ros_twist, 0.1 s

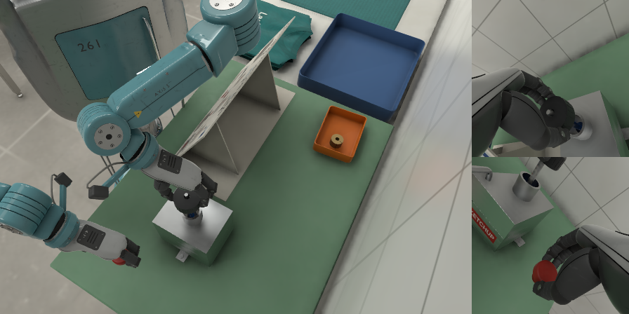R 498 -165 112, 0 0 -100, 72 70 0, 31, tips 16 25 124, 24 71 125, 6 71 125. L 492 0 207, 0 0 -100, -55 -83 0, 45, tips 16 -19 124, 24 -80 126, 6 -80 125. Base. Camera 798 -51 840, -46 24 -85, 48 88 -1

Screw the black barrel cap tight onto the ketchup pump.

right_twist: {linear: {x: 0.000, y: 0.000, z: 0.000}, angular: {x: 0.00, y: 0.00, z: 0.00}}
right_gripper: {position: 0.016}
right_thumb: {thumb_x: 0.000, thumb_y: 0.000, thumb_z: 0.000}
right_index: {index_x: 0.000, index_y: 0.000, index_z: 0.000}
right_middle: {middle_x: 0.000, middle_y: 0.000, middle_z: 0.000}
left_twist: {linear: {x: 0.001, y: 0.000, z: -0.135}, angular: {x: 0.00, y: 0.00, z: 0.00}}
left_gripper: {position: 0.030}
left_thumb: {thumb_x: 0.000, thumb_y: 0.000, thumb_z: 0.000}
left_index: {index_x: 0.000, index_y: 0.000, index_z: 0.000}
left_middle: {middle_x: 0.000, middle_y: 0.000, middle_z: 0.000}
cmd_vel: {linear: {x: 0.000, y: 0.000}, angular: {z: 0.00}}
